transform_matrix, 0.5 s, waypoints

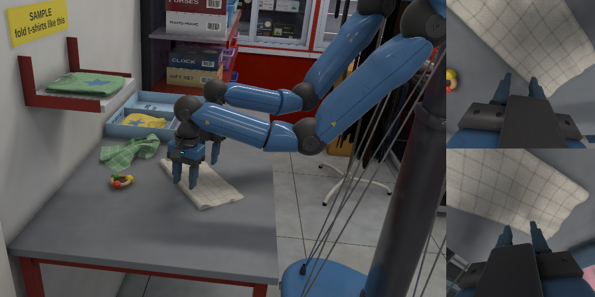R 565 19 864, 6 3 -100, 94 -33 4, 40. L 610 175 863, 2 -5 -100, -94 34 -4, 40. Base. Camera 457 1141 1443, 5 -90 -43, -99 -8 7
right matrix: 0.332 0.942 0.055 0.565 0.942 -0.334 0.025 0.019 0.042 0.044 -0.998 0.864; gripper: 0.040
left matrix: -0.339 -0.941 0.021 0.610 -0.940 0.337 -0.050 0.175 0.040 -0.037 -0.999 0.863; gripper: 0.040
base: 0.000 0.000 0.000

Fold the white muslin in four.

right matrix: 0.807 0.588 0.053 0.544 0.587 -0.809 0.034 0.061 0.063 0.003 -0.998 0.854
left matrix: -0.805 -0.591 -0.058 0.630 -0.589 0.807 -0.045 0.125 0.073 -0.002 -0.997 0.853
